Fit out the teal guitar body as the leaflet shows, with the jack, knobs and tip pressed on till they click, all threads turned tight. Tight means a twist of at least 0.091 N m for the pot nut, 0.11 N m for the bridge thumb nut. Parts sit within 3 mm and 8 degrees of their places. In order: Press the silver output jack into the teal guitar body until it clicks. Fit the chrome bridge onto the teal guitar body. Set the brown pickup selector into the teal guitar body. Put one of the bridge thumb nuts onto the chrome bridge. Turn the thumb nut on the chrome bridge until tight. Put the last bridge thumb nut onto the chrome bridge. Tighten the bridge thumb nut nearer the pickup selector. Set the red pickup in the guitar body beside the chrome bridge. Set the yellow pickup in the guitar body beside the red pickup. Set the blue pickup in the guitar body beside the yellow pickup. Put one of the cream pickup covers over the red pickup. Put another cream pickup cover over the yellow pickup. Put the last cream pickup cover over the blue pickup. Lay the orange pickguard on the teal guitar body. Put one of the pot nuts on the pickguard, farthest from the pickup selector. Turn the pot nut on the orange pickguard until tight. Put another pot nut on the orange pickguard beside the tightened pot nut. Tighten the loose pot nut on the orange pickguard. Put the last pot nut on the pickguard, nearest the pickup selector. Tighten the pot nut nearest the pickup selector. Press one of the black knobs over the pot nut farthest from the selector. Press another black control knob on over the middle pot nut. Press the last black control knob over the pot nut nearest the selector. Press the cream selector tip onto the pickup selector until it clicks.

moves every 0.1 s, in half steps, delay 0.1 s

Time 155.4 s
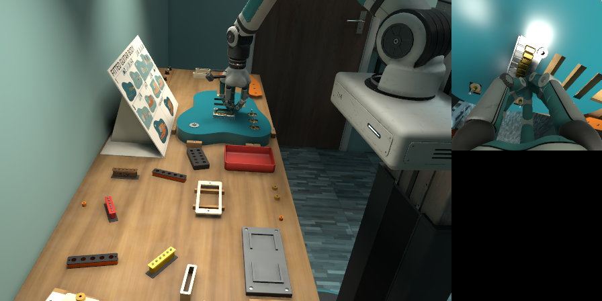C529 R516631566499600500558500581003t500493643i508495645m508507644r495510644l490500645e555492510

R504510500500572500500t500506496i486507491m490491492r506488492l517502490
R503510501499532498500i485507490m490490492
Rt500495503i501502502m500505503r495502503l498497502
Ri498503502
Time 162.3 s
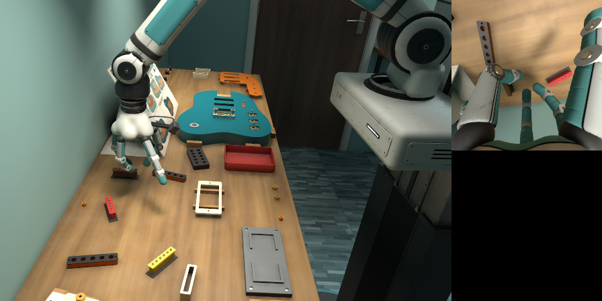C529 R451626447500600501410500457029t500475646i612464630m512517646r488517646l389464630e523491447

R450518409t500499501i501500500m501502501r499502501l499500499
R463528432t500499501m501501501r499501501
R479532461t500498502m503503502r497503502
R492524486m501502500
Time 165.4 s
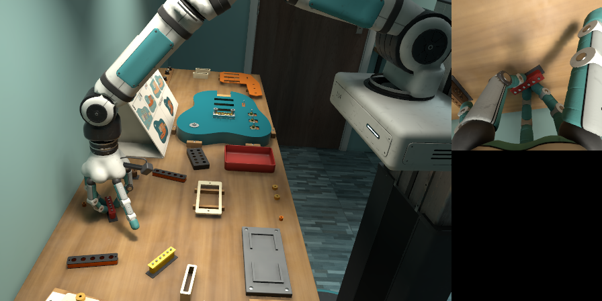C529 R442642431500600500409500458015t500485648i612464630m509513647r491512648l388464629e516508439

Rt500506496i500499500m498496497r503496496l500500501
Rt500511494i497501503m496494496r504493495l503501503
Rt500512493i494502505m495492495r505492494l506502505
Ri493503506r504492495l506502505
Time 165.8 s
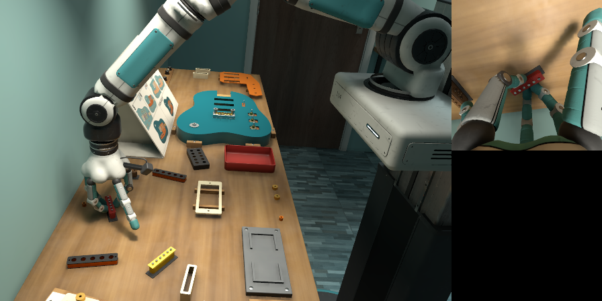C529 R442642431500600500409500458012t500486646i610464632m508512646r492512646l389464631e516508439

R501494502i494502505l506502505
R501486502i494502505m497493496l506502505
R504470503i494502504l506502504
R504450503i496501503l506502504
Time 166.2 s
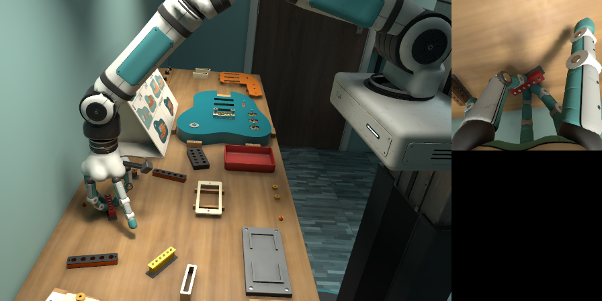C529 R442639431500600500409500458012t500487646i601467639m508512646r493511646l397467637e516506439

R510430518r503492496l507502504
R519414540i497501502l507502504
R533420569i499500500l507502504
R546444593m497492496l506502503
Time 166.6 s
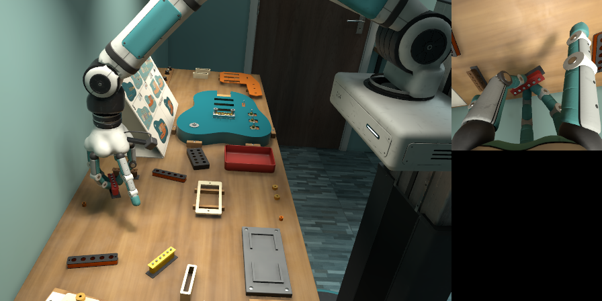C529 R445623439499600500409499458012t500487646i598468641m508512646r492512646l405469642e522493443

R554470607499498498500i499500500l505502503
R555488613499494498500i496501502l504501502
R556496615502488499500i494502503r503491496
R558498614502482499500
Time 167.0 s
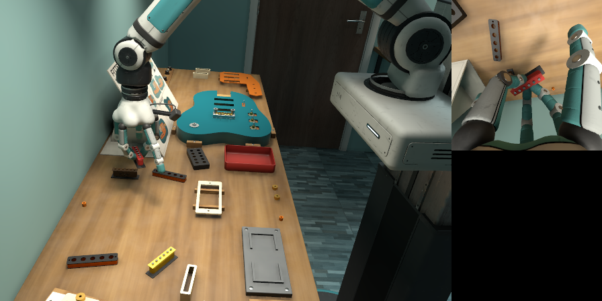C529 R457620462500600500412500453012t500487646i595469642m508512646r492511646l410471645e528484455

R557498612502476499500i495502502m498492496
R557498612500472500500
R557498612500468500500
R558498614502466499500
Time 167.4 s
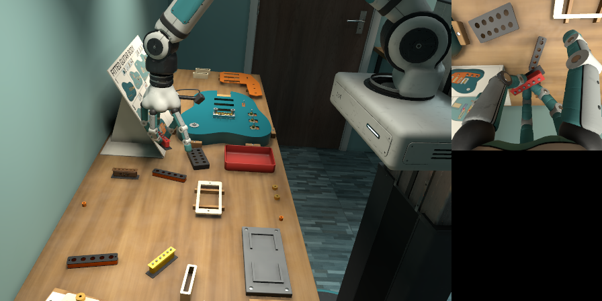C529 R467620483500600499421499439012t500487646i590471644m508511646r492511646l411471645e532481464

R556498615502464499500
R555498613502462499500
R555498613502460499500
R555498613502460499500
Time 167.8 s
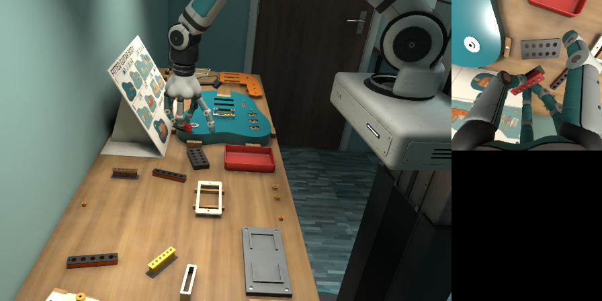C529 R480620511500600500443500418012t500486646i590471644m508511646r492511646l411471645e539480479

R555498613500460500500i499500501r502491495
R554496612500460500500
R553496613503462501500
R551498614503464501500
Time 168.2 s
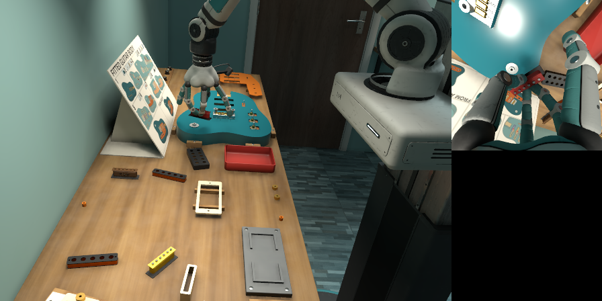C529 R489620532500600499466499406012t500486646i589471645m508511646r492511646l411471645e544482489

R551498614502466499500
R549498615502468499500
R547502611502472499500
R544508601500476500500
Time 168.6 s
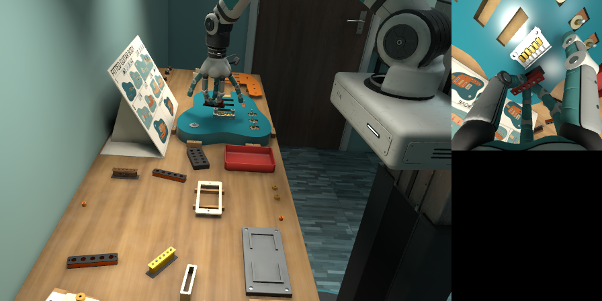C529 R500620557500600500490500400012t500486646i589471645m508511646r492511646l411471645e549487500

R534512579500484500500
R523518551503490501500
R513516525503494501500
R507508508
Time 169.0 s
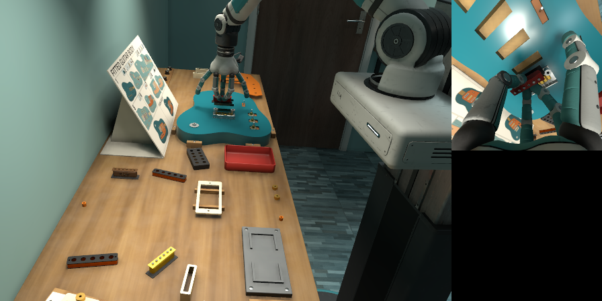C529 R506624572500600500501500400012t500486646i589471645m508511646r492511646l411471645e552495509

Rm499492496r501491496
hold
hold
hold
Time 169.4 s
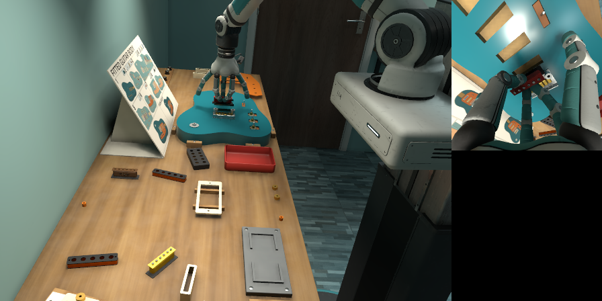C529 R506624573500600500502500400012t500486646i589471645m508511646r492511646l411471645e553496510

hold
R502496495
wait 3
R504498498
R504502500506500499500
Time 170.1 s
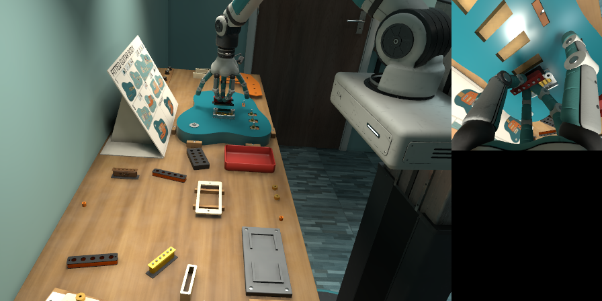C529 R506624573500600500502500400012t500486646i589471645m508511646r492511646l411471645e553495510

R504506500510500497500
R504506500511500496500
R505506502511500496500
R507508501512498498500
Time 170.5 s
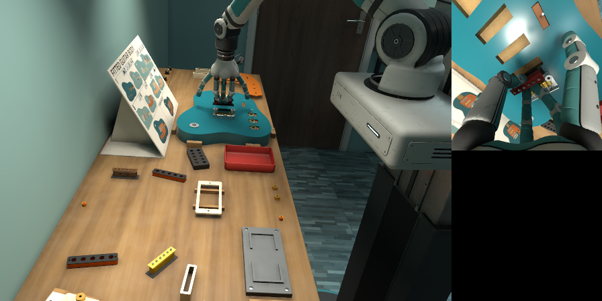C529 R507626573502600505502505400012t500486646i589471645m508511646r492511646l411471645e552495509

R507508501512498498500
R504506500511500496500
R504506500513500495500
R505508502512500498500
